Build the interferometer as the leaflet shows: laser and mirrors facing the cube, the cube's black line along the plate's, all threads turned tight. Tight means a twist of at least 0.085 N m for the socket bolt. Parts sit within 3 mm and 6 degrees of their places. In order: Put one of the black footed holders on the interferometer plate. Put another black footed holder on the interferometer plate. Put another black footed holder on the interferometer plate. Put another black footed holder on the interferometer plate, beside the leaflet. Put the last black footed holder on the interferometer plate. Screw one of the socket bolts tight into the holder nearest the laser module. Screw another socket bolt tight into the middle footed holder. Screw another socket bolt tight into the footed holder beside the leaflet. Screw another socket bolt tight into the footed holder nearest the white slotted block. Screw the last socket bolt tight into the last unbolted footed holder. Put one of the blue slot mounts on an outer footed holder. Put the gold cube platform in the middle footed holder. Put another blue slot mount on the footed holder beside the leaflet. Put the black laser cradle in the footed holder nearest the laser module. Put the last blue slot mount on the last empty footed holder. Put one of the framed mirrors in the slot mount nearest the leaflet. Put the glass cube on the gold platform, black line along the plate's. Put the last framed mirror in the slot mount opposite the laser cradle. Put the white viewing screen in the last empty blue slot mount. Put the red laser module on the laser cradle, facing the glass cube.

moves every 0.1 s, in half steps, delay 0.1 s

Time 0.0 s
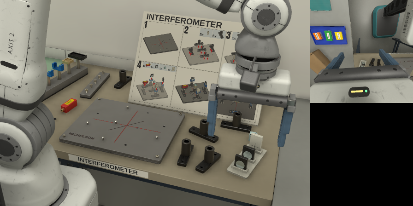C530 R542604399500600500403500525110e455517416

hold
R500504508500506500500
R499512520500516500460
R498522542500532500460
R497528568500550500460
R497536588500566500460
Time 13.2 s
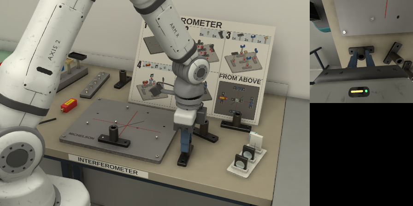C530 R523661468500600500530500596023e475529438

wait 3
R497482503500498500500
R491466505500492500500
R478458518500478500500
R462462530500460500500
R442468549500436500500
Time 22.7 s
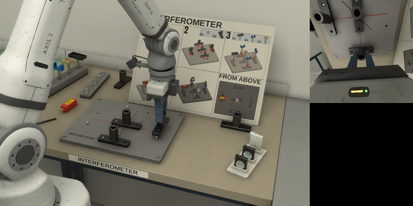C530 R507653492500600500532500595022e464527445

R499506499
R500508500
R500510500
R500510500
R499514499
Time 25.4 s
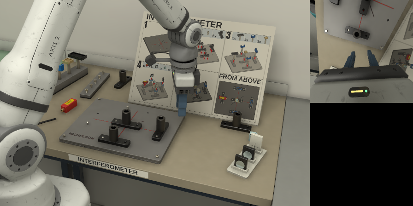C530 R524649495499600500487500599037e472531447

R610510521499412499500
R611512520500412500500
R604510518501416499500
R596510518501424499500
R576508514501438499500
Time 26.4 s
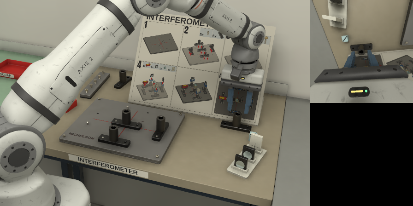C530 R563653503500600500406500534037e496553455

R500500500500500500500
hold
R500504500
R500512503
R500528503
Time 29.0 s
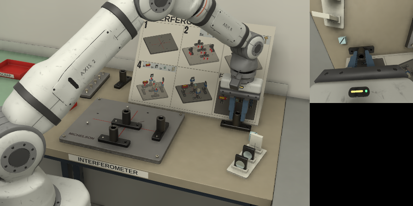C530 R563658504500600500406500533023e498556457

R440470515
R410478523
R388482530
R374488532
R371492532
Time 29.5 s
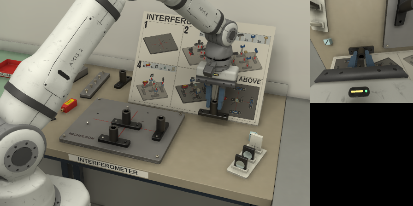C530 R543652509500600500406500533023e486545457

R370496533501498501500
R371498535
R371500535
R374502532
R381504531
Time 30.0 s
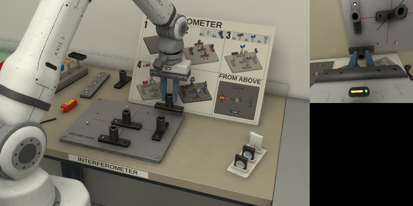C530 R511652517500600500405500533023e469536458

R394504527
R421504521
R451504512
R479502506
hold
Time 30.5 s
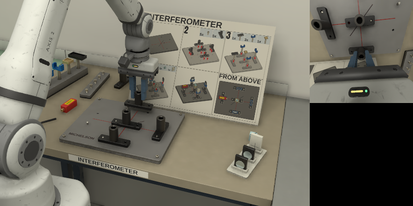C530 R490653521500600500405500533023e458533460

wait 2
R500502500
R499504501
R499506501
R500508500
R499510499
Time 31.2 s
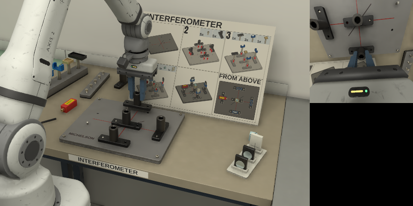C530 R490654522500600500405500533023e458533461

R499512499
R500512500
R500516500
hold
hold
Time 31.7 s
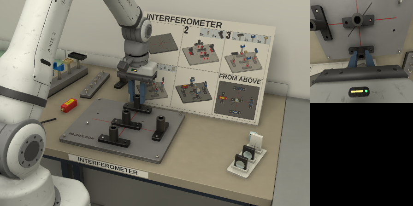C530 R490657522500600500405500533023e459534462

hold
R500502500500500500511
hold
hold
hold
hold
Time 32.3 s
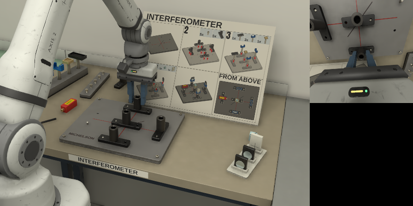C530 R490658522500600500405500533032e459534463

hold
R500492500
R500478500
R500462500
R500452500
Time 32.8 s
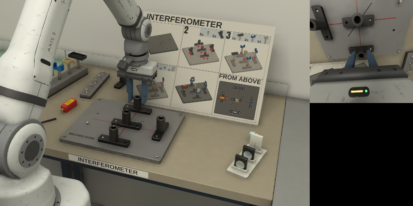C530 R490655522500600500405500533034e459534462

R498446507499506501500
R494440520499518501500
R487438545500540500504
R482436571500566500500
R475438591500586500500
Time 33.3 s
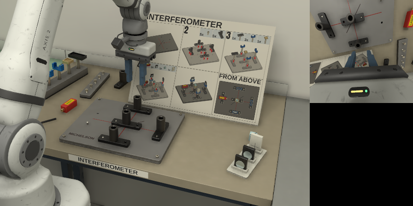C530 R488640528500600500413500550034e455530458

R473438601500594500500
R472442602500596500500
R473446604501598501500
R473456604501598501500
R473464604500598500500
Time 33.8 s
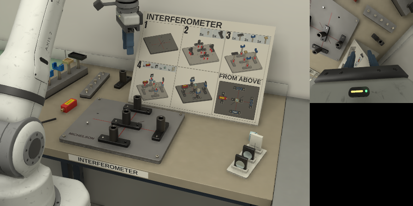C530 R481626553500600500477500597038e453537469

R474480595500592500500
R477498584500580500500
R485522560503558500500
R493546534503534500500
R497570511
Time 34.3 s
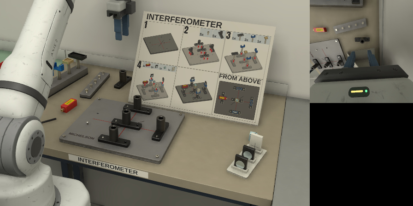C530 R475625573500600499542501591038e452551484

R497586503
R499592501500500500500
R500590500
R501578499
R501558499
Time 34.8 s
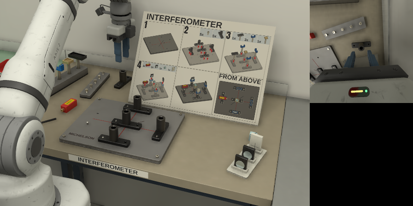C530 R475646574500600499545501589038e453557489

R500536500
R500514500
hold
hold
hold
R500506497
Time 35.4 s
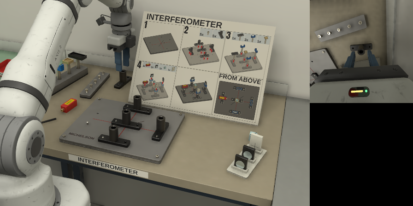C530 R475653574500600500545500589038e453560491

R500514497
R500528497
R500536500
R499534499
R500520500
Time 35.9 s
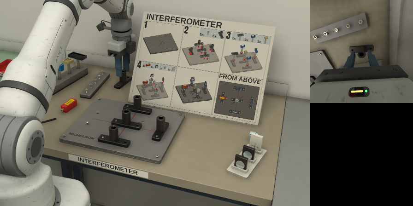C530 R475659574500600499545501589038e454562492

R500508500
hold
hold
R499500499500500500477
hold
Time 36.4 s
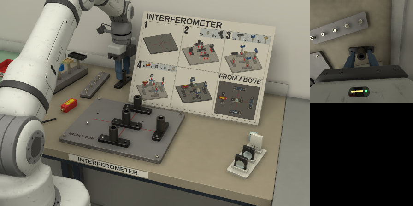C530 R475660574500600500545500589038e454563493

hold
hold
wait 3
R501498499500500500490
hold
hold
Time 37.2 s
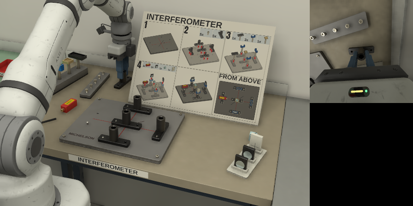C530 R475661574500600500545500589022e454563493

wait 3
R500482500
R500462500
R500434500
R500414500
R500404500
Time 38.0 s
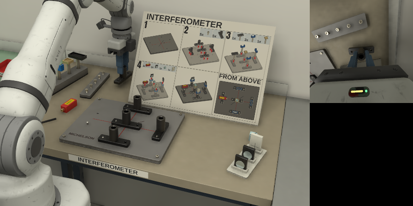C530 R475654574500600500545500589022e453560491

R500406500
R500422500
R499438499
R496464487
R491484473500498500500
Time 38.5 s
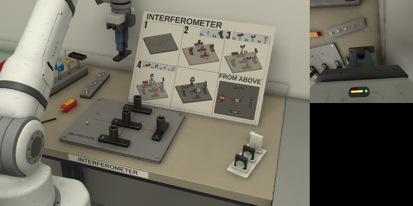C530 R475633574500600500545500589022e452554487

R484506441500496500500
R475516414500494500500
R467526391500494500500
R464532381500492500500
R462540374500492500500
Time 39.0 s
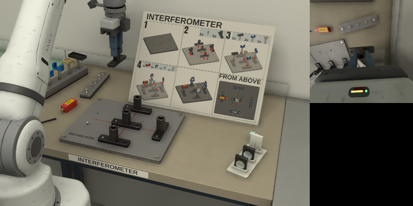C530 R471635558500600500542500591022e449541475

R462542374499492501500
R462544374499492501500
R464546375497492500500
R465544383499492499500
R470538397500494500500
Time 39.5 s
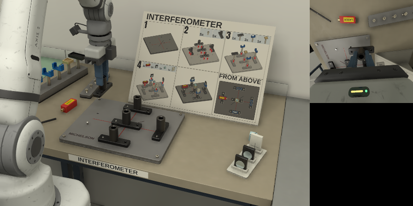C530 R462646526500600500535500594022e444528457

R477532426499496501500
R486528453
R494516479
hold
R500498500
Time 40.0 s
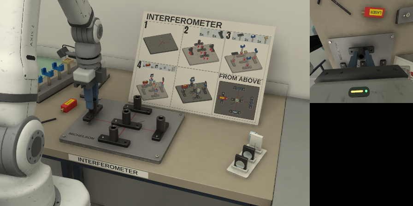C530 R457654509500600500532500595022e442524451

hold
hold
R499502501
R498504504
R498506504
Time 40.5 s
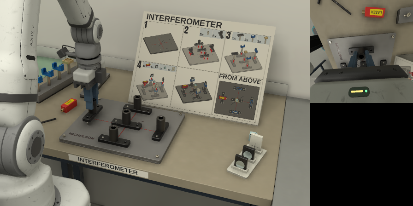C530 R457654509500600500532500595022e442525451

R499506501
R499510499
R501512499
R501514499
R500514500
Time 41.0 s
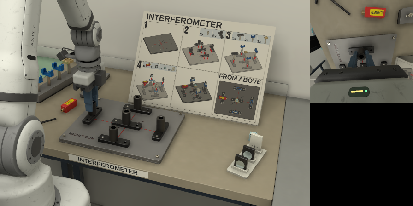C530 R456656509500600500532500595022e443525453

hold
hold
R500504500500500500511
hold
hold
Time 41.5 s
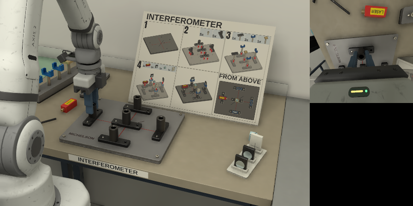C530 R457658509500600500532500595024e443526454

hold
R500496497
R500482500
R500468500
R500458500
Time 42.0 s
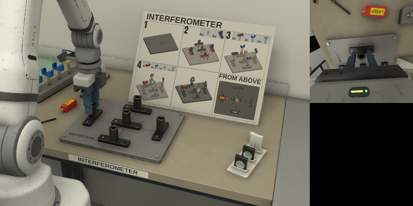C530 R457656510500600500533501595033e443526454

R499460501500496500500
R497466514500482500500
R495476530500464500489
R488488552500436500500
R483498573500410500500
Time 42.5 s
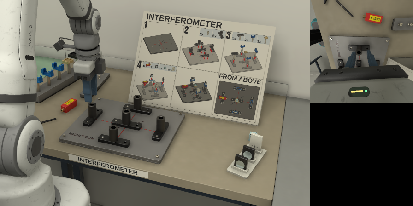C530 R456648513500600500516500599033e441524449

R480510584500396500500
R480518587500392500500
R480524584500390500500
R478528585500390500500
R480532584501392501500
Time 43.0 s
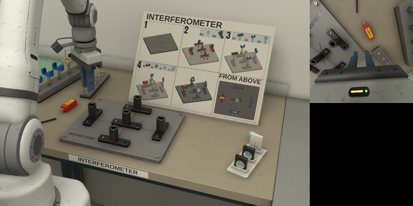C530 R450651534500600499432501573022e440531464

R480532581501398501500
R485528563501418499500
R490522542501444499500
R495514521503472500500
R498506507501490501500
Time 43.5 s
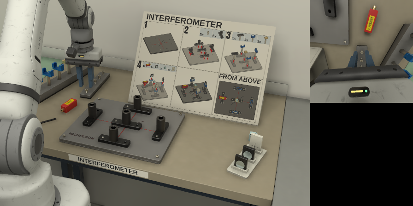C530 R446658550500600499401500512022e439542478

hold
R500498497500500500500
hold
R500502500
R501508501
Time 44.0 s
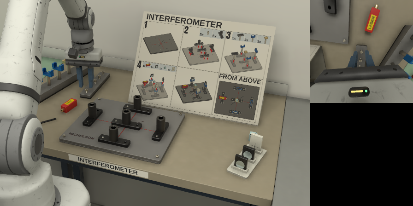C530 R446659550500600500400500510022e439542478

R501512501
R500512500
R499512499
R499514499
R500512500
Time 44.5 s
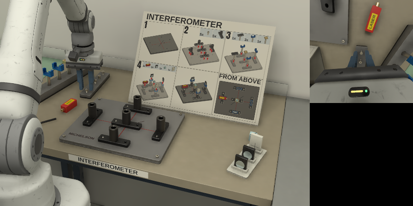C530 R446662550500600500400500510022e439544480

hold
hold
R500500500500500500477
R500500500
hold
hold
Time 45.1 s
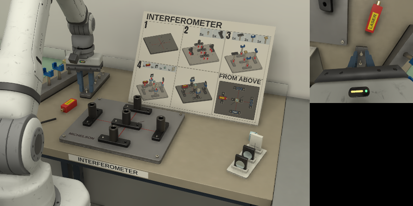C530 R446663550500600500400500510018e439544481

hold
hold
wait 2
R500482500
R501464499500498500500
R502456493500484500500
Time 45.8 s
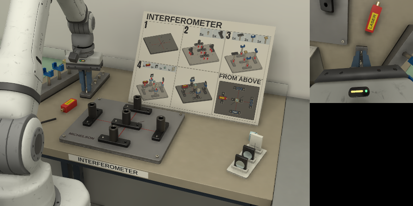C530 R446661551500600500400500510008e439544480

R505464485500468500500
R509472475500440500500
R514480462500416500500
R516486458500402500500
R517492457499398499500
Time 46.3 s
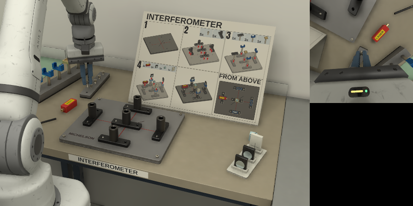C530 R449653545499600500407499463008e440538473

R517496457499398499500
R517496457500398500500
R516500455500398500500
R516502458500396500500
R516504458500396500500
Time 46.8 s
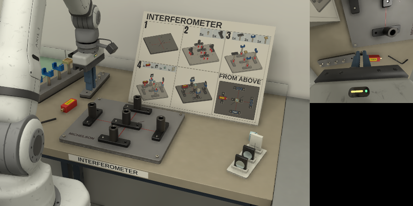C530 R453653534500600500470500405008e441533466

R516504458500396500500
R516508455500398500500
R516510455501398499500
R516510458501398499500
R516512461500402500500
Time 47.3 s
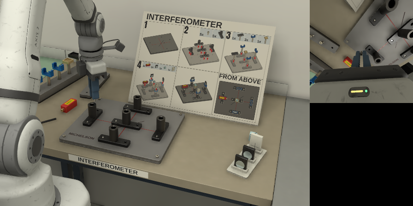C530 R457655523500600500555500417008e443530461

R513512469499424499500
R508512479500448500500
R503506489500474500500
R502502496500490500500
hold
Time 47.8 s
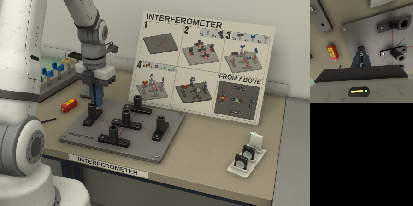C530 R459657517500600500588500453008e444529459

hold
R500502500
R501504501
R501506501
R501508501
R500510500
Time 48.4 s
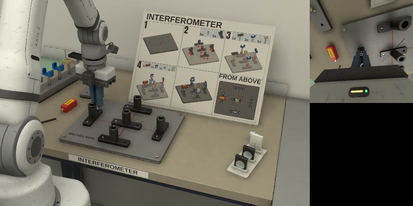C530 R459658518500600500589500454008e445529459

R500512500
R500514500
R499516499
R499512499
hold
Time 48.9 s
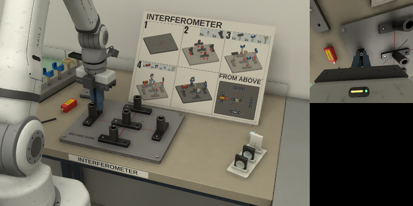C530 R459661518500600500588500453009e445530462

hold
R499502499500546500500
R499502499499592501500
R499502499499618501500
R499502499499620501500
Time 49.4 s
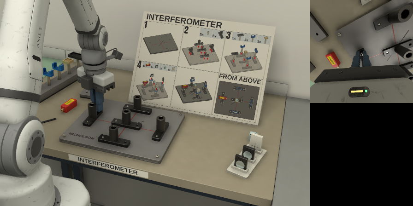C530 R459662518500600500571500430008e445530462

R499502499500620500500
R499502499500622500500
R497502500500622500500
R497502500500620500500
R497502500501620501500
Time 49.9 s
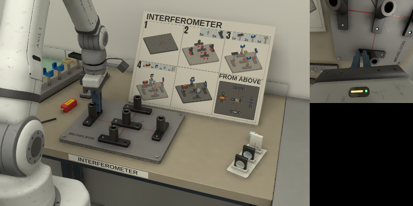C530 R460662517500600500476500403008e445530462

R499502501501620501500
R499502501501622501500
R499502501501622501500
R499500501501622501500
R499500501500620503500
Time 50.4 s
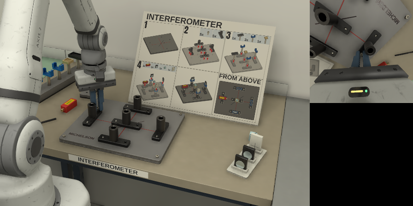C530 R459662517500600500404500472008e445530462

R500500503500620503500
R500500503500620500500
R501502501500620500500
R501502501500620500500
R501502501500620500500
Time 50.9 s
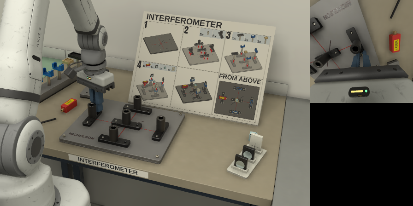C530 R459662517500600500427500568008e445531462

R501502501500620500500
R501502501500620500500
R503502500500620500500
R503502500500620500500
R503502500500620500500
